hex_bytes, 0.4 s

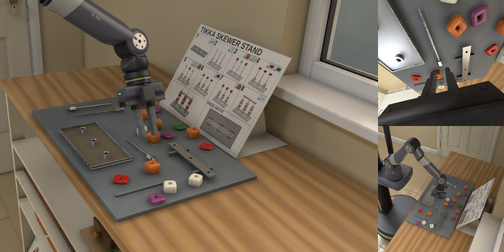R -74 501 1045, 24 91 -35, 82 1 57, 24. Base. Camera 585, 2 42 91, 100 -6 0

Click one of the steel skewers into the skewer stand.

9138039BD800800800C90800800800
